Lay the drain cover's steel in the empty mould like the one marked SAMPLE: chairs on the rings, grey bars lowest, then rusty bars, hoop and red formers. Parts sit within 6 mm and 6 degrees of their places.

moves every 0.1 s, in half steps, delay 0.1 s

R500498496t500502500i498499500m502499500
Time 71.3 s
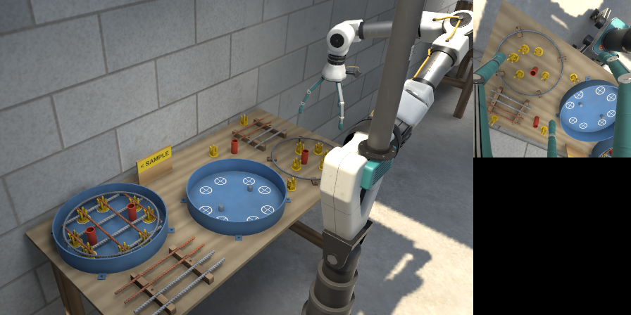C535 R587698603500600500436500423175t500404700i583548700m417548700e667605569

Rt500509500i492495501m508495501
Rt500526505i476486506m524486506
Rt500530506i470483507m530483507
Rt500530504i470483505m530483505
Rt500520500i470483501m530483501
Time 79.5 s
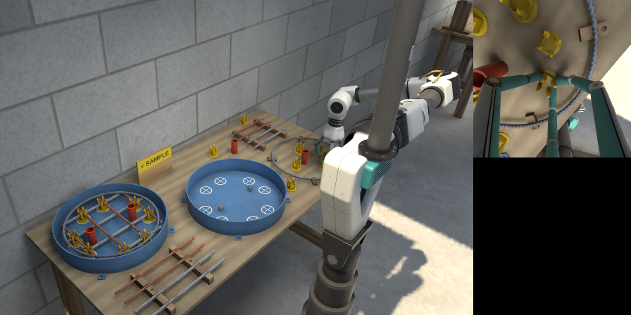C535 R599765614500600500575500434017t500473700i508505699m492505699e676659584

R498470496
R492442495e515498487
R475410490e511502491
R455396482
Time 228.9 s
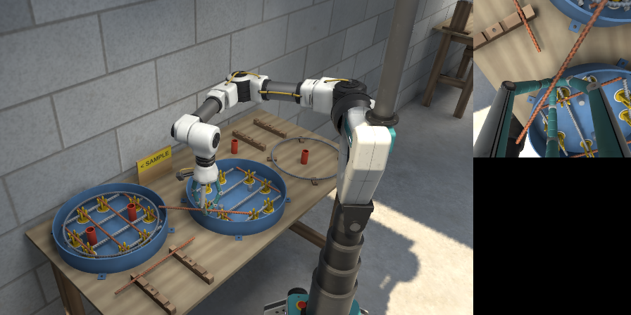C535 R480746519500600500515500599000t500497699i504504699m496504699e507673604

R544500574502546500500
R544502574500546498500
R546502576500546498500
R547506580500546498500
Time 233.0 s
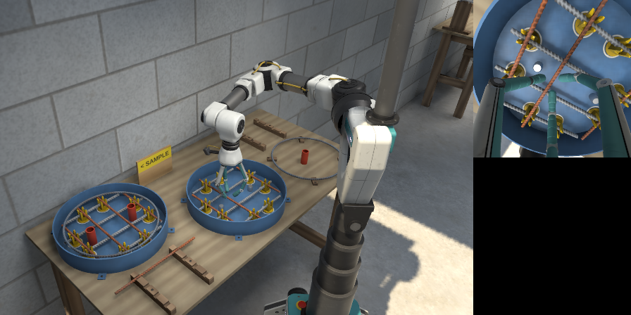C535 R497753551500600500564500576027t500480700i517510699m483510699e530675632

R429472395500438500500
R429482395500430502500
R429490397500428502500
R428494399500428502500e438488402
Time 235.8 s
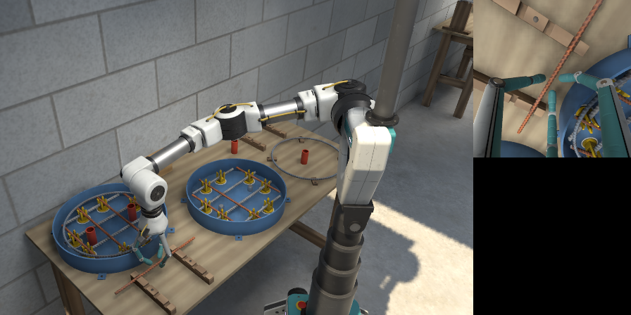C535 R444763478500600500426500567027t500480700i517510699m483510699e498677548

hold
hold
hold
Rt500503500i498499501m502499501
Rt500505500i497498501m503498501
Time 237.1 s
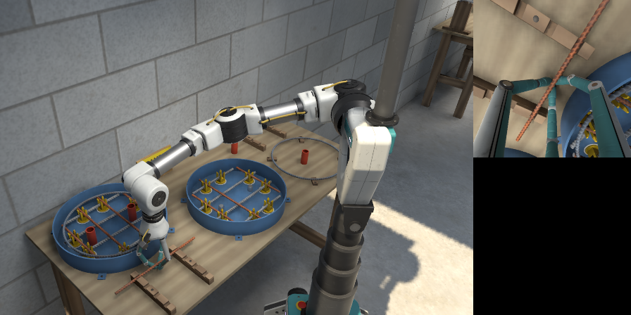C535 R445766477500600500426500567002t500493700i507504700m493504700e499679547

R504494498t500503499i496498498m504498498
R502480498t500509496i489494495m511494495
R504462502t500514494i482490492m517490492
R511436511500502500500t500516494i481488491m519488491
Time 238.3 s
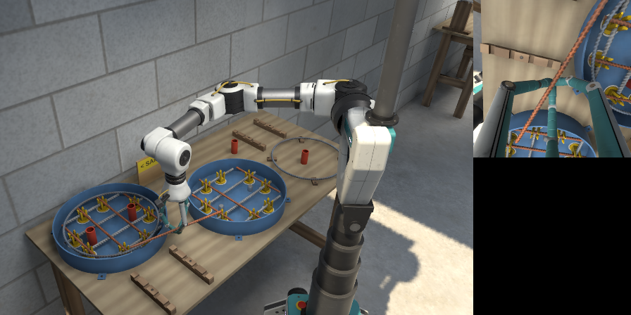C535 R462746500499600500454500589000t500496699i504503700m496503699e499671581

R560494575502546498500
R560496575502546498500
R560496575502544498500
R560498575500544498500
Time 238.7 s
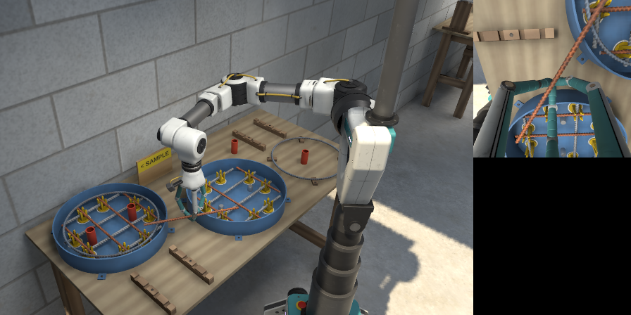C535 R470746512499600500477500597000t500496699i504503700m496503699e502671593

R560498575500544498500
R560498575500544500500
R560496575500544500500
R560496575500544498500
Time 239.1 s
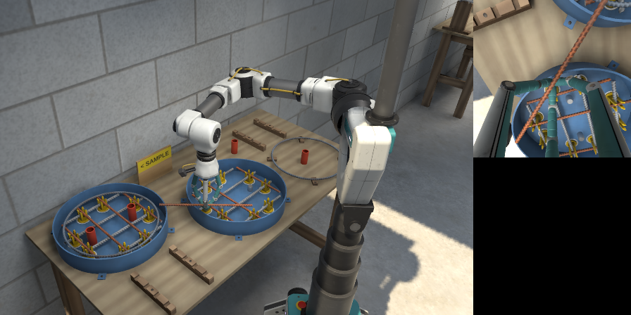C535 R482746527499600500507501600000t500496699i504503700m496503699e512672611

R560498575502546498500
R560498573502546498500
R560500573502544498500
R562500574500544498500
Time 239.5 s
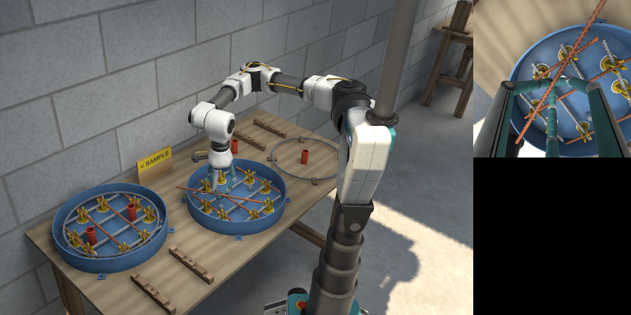C535 R492746541499600500534500594000t500496699i504503700m496503699e522672625

R562502578500544500500
R565504582500544500500
R569508588500540500500
R569518588500532498500
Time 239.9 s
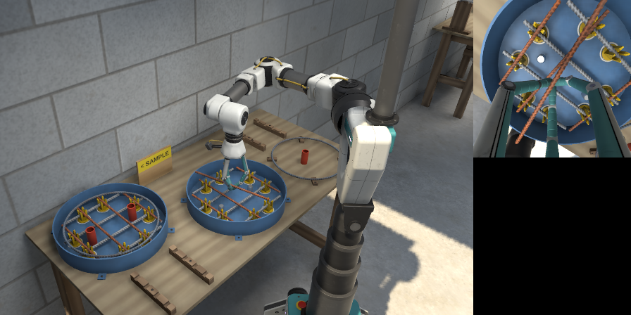C535 R502747554499600500555501583000t500496699i504503700m496503699e532672635

R563528582502524498500
R545538556502514498500
R527540530
R511528509
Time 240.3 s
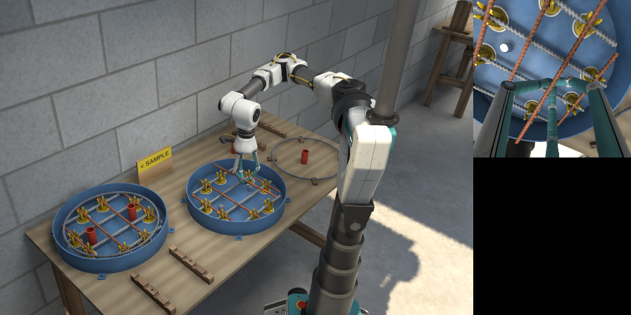C535 R512754568500600500567500575000t500496699i504503700m496503699e551672646

hold
hold
hold
R502508498500502500500
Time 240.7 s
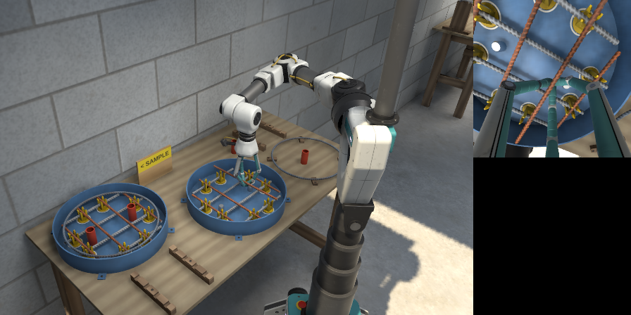C535 R512755568500600500567500575000t500496699i504503700m496503699e552673647

R502516498
R502528498
R502530498
R502530498
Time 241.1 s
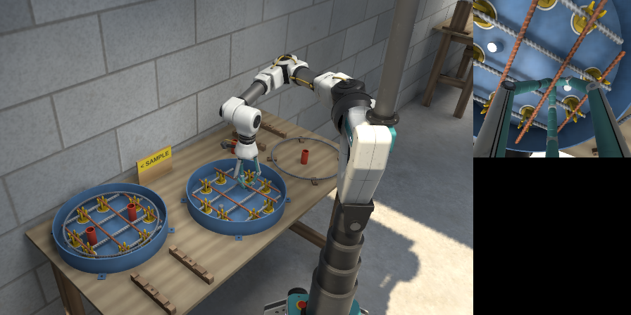C535 R512759568500600500567500574000t500496699i504503700m496503699e552674646

R500522498500502502500
R502512498
R500504498
hold
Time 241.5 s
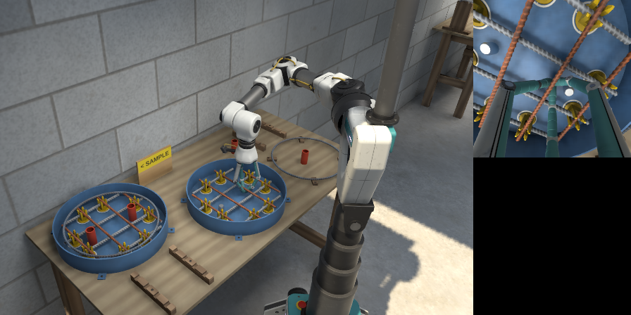C535 R512763568500600500568500574000t500496699i504503700m496503699e552676646

hold
hold
hold
hold
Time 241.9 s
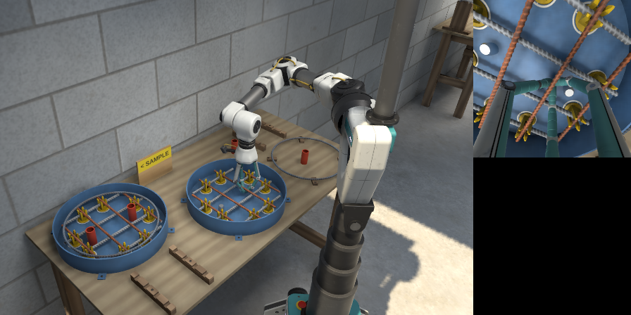C535 R512763568500600500568500574000t500496699i504503700m496503699e552676646

Rt500514495i482489492m517489492
Rt500506497i490494495m509494495
Rt500492499i504502498m496502498
Rt500484500i513507500m487507500
hold
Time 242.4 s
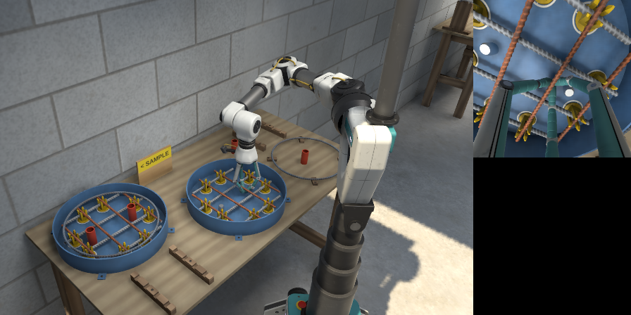C535 R512763568500600500568500574001t500492698i506503698m494504698e552676646

hold
hold
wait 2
R506492501i501500500
R508482503
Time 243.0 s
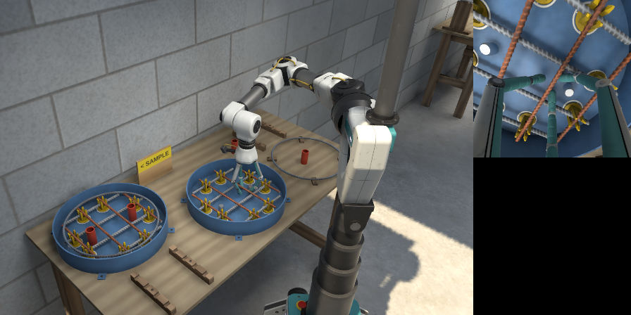C535 R512763568500600500568500574027t500480699i517510700m483510699e552675646

R506466503
R504458500
R502466496
R502482496
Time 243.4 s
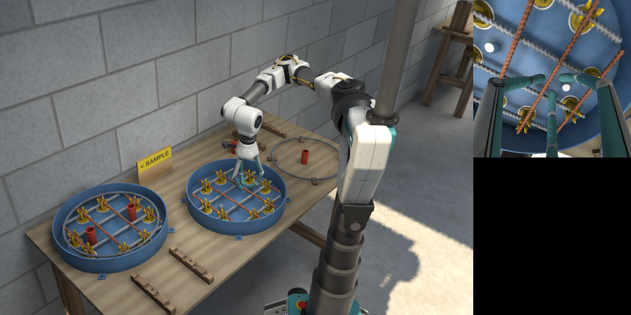C535 R513758569499600500568501573027t500480699i518510700m483510699e553674647

hold
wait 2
R502496498
R500486496e512512501
R500472496e520522500
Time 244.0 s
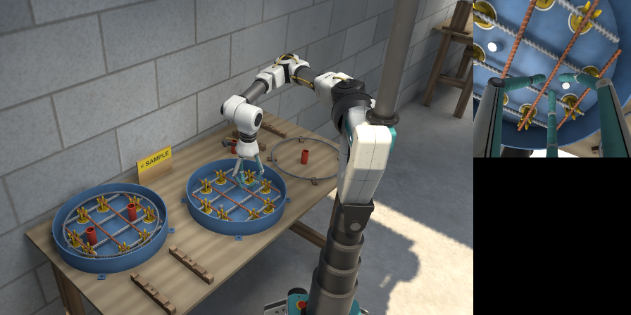C535 R513757569500600500568500574027t500480699i518510700m483510699e553673647

R502464496e526528496
R502470498e527532494
Re522532496
hold
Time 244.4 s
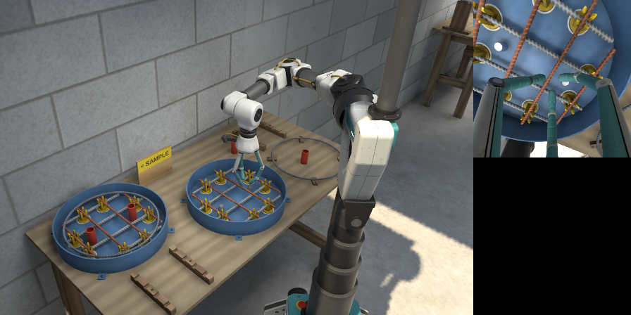C535 R513752569500600500568500574027t500480699i518510700m483510699e556678646

R502498498
hold
hold
R502498498
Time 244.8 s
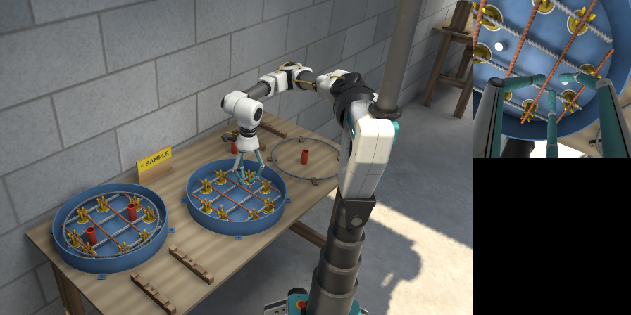C535 R513751569500600500568500573027t500480699i518510700m483510699e557681646

R502490498
R502474498
R502454498
R500442498
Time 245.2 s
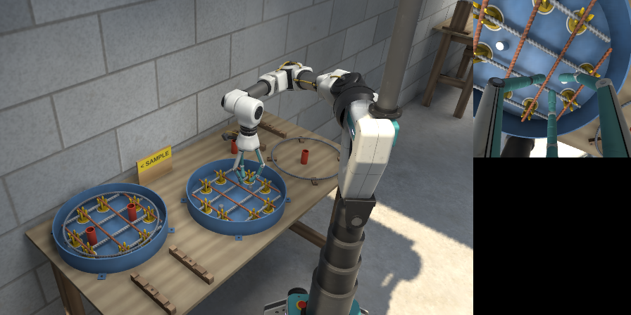C535 R513749569500600500568500574027t500480699i518510700m483510699e557680646

R500444496
R502462496502500498500
hold
hold
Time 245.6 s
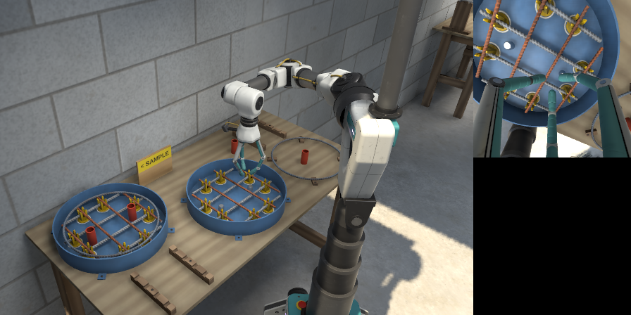C535 R513741569500600500568500573027t500480699i518510700m483510699e555678646

hold
hold
B498502492
B493505477
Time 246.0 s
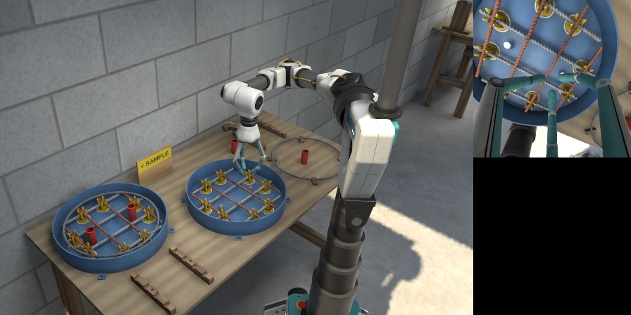C535 R513741569500600501568499573027t500480699i518510700m483510699e555678645

B487509459
B482512445
B480514439
B481513441
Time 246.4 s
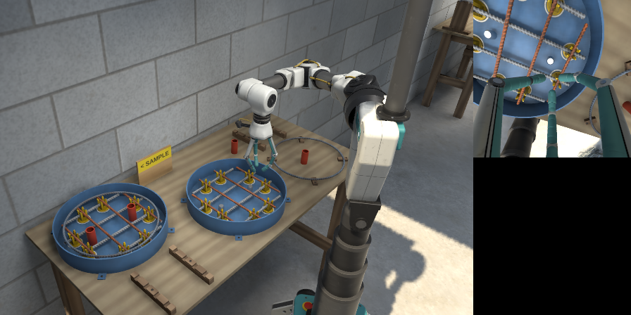C535 R530741576500600500578499562027t500480699i518510700m483510699e582678645

B485511451
B490507466
B495503485
hold
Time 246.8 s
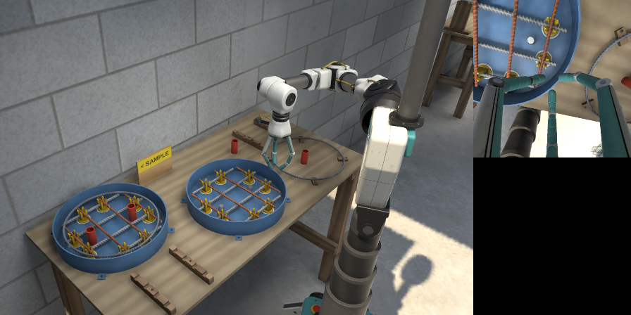C535 R541741578500600501584499554027t500480699i518510700m483510699e600678642

hold
hold
hold
hold
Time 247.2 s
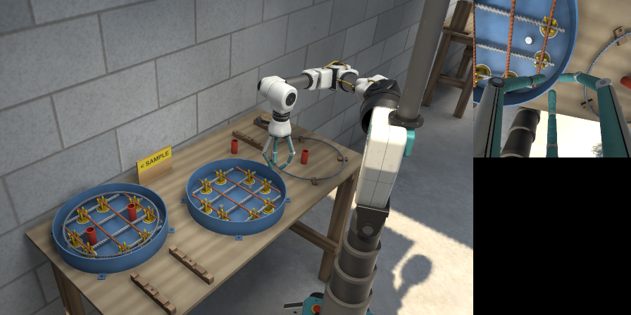C535 R541741579500600500584499554027t500480699i518510700m483510699e601678643

hold
hold
hold
R519498512500502500500
R540498530500506500500
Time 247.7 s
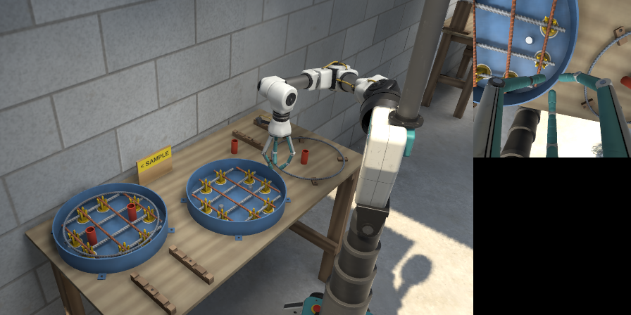C535 R541741579500600501584499554027t500480699i518510700m483510699e601678642

R568498548500514500500
R587498560500524500500
R593496560500534500500
R592496556500540500500
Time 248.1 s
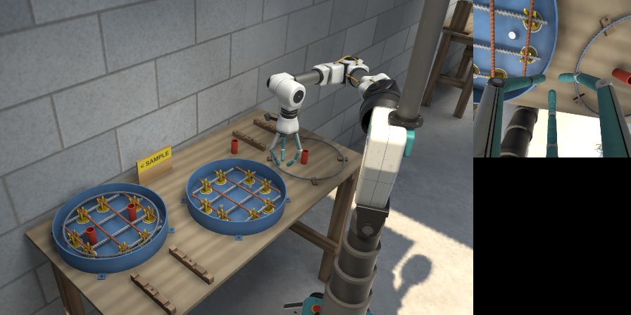C535 R553741588500600500589499545027t500480699i518510700m483510699e623667645

R590496550500542500500
R588498546500544500500
R591498542500544500500
R591498540500544500500
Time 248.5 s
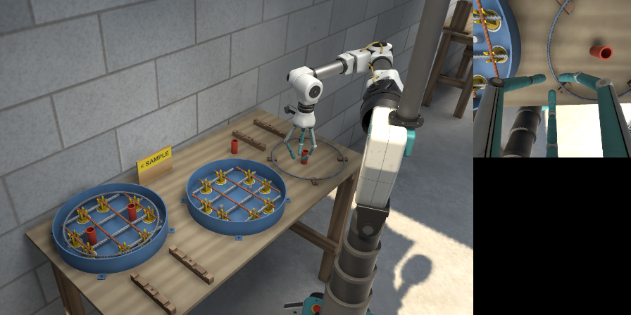C535 R567741597500600500597500524027t500480699i518510700m483510699e640654644

R591498536500542500500e614398440
R593500534500544500500
R594502530500544500500
R596504528500544500500
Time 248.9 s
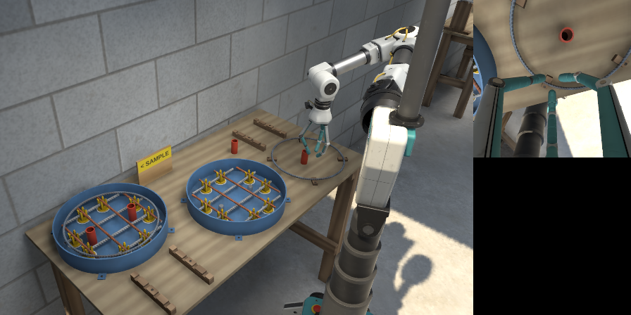C535 R583741604500600500600500498027t500480699i518510700m483510699e660637634

R596508524500542500500
R598512523500542500500
R603524519500540500500
R603536517500536500500e553460426
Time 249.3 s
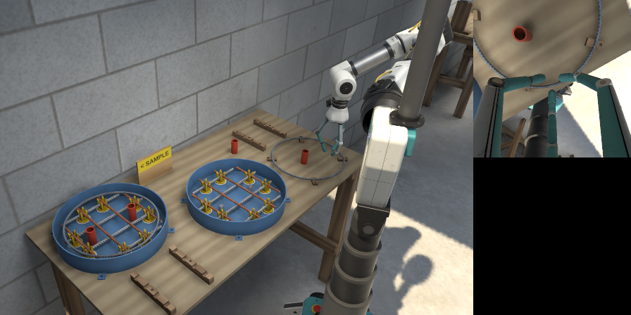C535 R600743609500600500596500471027t500480699i518510700m483510699e675622620

R581550511500524500500
R554556507500514500500
R524542502
R508522501
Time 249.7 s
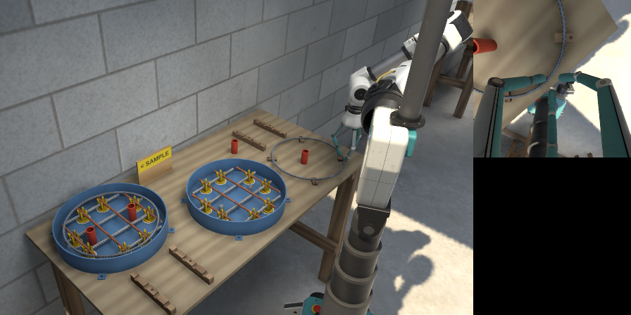C535 R615751612499600500590501455027t500480699i518510700m483510699e681617611

hold
hold
hold
hold
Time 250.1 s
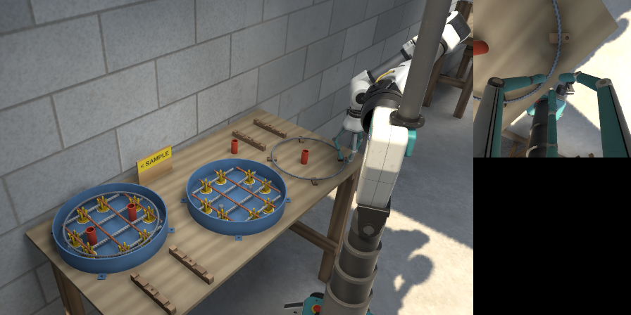C535 R617754612499600500589500455027t500480699i518510700m483510699e681618612

hold
R496498498
hold
R496498500
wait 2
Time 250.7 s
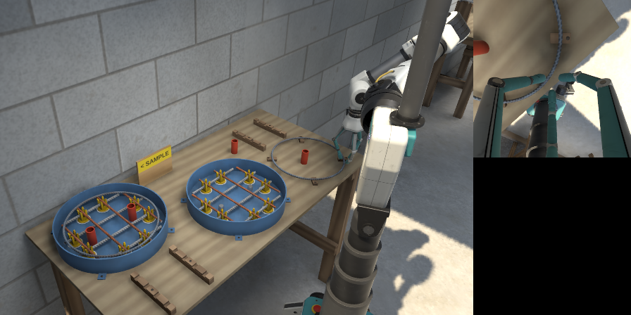C535 R616754612499600500589500455027t500480699i518510700m483510699e680618612

hold
R498516496
R498536496
R498554496
R498560498
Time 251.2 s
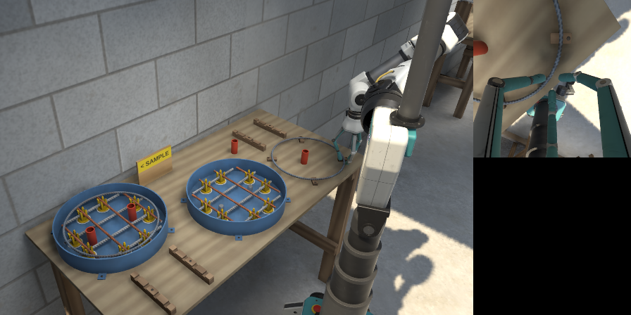C535 R616756612499600500589500455027t500480699i518510700m483510699e679620614

R496554498
R494542499
R494524499
hold
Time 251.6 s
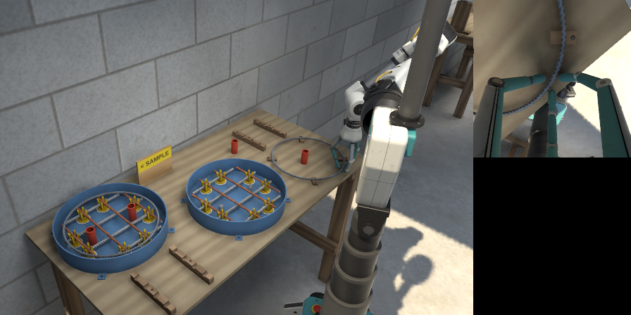C535 R616766612499600500589500455027t500480699i518510700m483510699e675627621

R498500498
hold
Rm499500500
Rt500502500i498499500m502499500
Rt500504500i496498500m504498500
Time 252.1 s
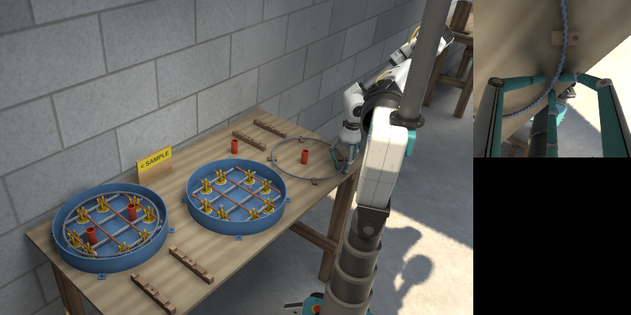C535 R615767613500600500589500455027t500480699i517510699m483510699e674628622

Rt500504500
Rt500504500i496498500m504498500
Rt500504500i496498500m504498500
Rt500504500i497498500m504498500
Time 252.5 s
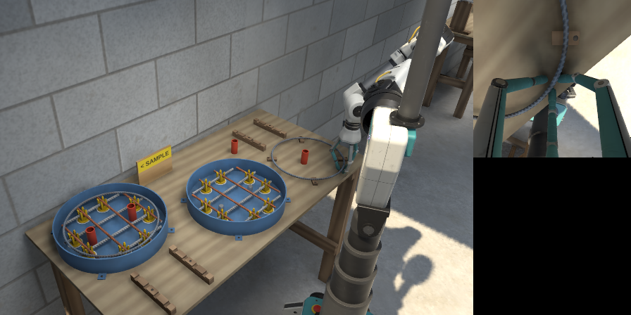C535 R615767613500600500589500455018t500485699i514508699m487508699e674628622

Rt500504500i497498500m504498500
Rt500504500i497498500m503498500
Rt500504500i497498500m503497500
Rt500504500i497498500m503498500
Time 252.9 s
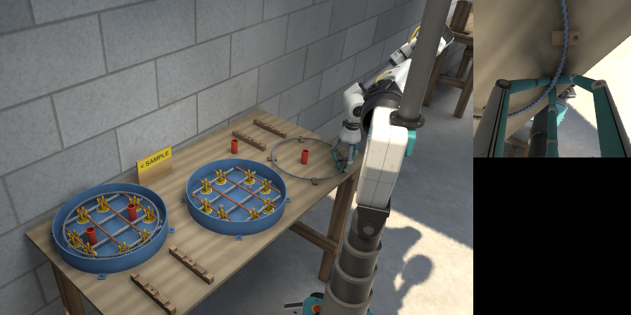C535 R615767613500600500589500455008t500490699i510506699m491506699e674628622

Rt500504500i497498500m503498500
Rt500504500i497498500m504498500
Rt500504500i496498500m499500500
Rt500504498i495497498m505497498
Rt500514494i483490492m518489492
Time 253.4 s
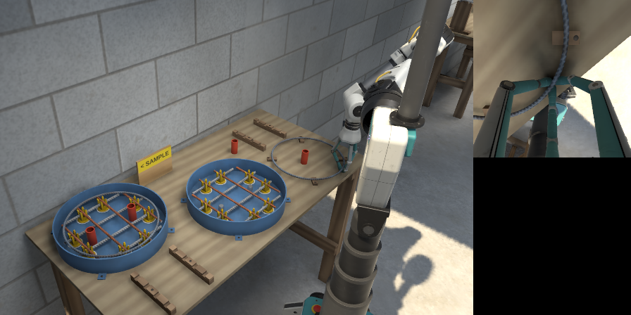C535 R615767613499600500589501455002t500495700i507505699m493505699e674628622

Rt500523489i472483484m530482484
R500496498t500525488i470481482m531481482
R498484498500500498500t500525488i470482483
R498466500e516484481
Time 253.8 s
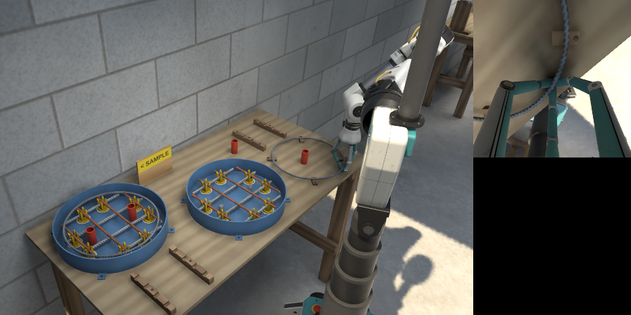C535 R615767613499600500589500455000t500497698i504503698m496503698e674628622

R494442499
R488418503t500503499i494495498m508494497
R480398504t500513494i481488491m520487490
R473386510t500523489i470482483m531481482
